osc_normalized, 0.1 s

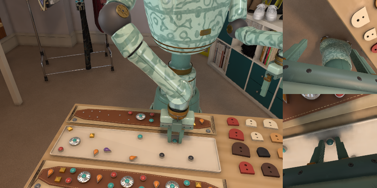R 383 -300 20, 0 0 -100, 59 81 0, 27. L 408 172 101, 0 0 -100, 0 -100 0, 110. Base. Camera 845 -683 628, -73 39 -57, 48 88 -1

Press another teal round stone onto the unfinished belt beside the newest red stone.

[0.000, 0.000, 0.000, 0.000, 0.000, 0.000, 0.50, 0.000, 0.000, 0.000, 0.000, 0.000, 0.000, -1.00, 0.000, 0.000, 0.000]
